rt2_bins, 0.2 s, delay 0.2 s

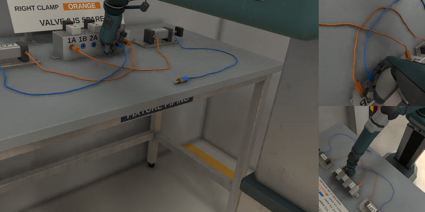R 690 -180 32, 42 -63 -66, -3 71 -70, 9, tips 18 30 107, 18 62 107, 7 45 63. Camera -226 462 358, 66 -62 -43, -65 -76 9

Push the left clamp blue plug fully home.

0 125 128 128 128 128 128 230 128 128 128 128 129 128 128 127 132
